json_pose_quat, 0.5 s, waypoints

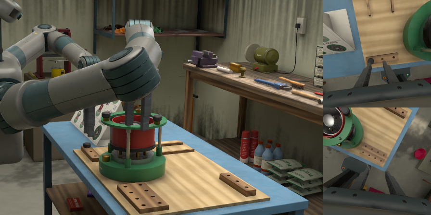R 415 -283 267, 0 0 -100, 30 -95 0, 60. L 429 253 99, 0 0 -100, 0 -100 0, 42. Base. Camera -115 -1632 646, 40 89 -22, 92 -40 4
{"right": {"position": [0.415, -0.283, 0.267], "rotation": [0.001, 0.989, 0.151, 0.001], "gripper": 0.060}, "left": {"position": [0.429, 0.253, 0.099], "rotation": [0.001, 1.000, 0.001, -0.001], "gripper": 0.042}, "base": [0.000, 0.000, 0.000]}

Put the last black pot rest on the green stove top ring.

{"right": {"position": [0.414, -0.283, 0.267]}, "left": {"position": [0.429, 0.284, 0.065], "rotation": [-0.002, 1.000, 0.001, 0.001]}}
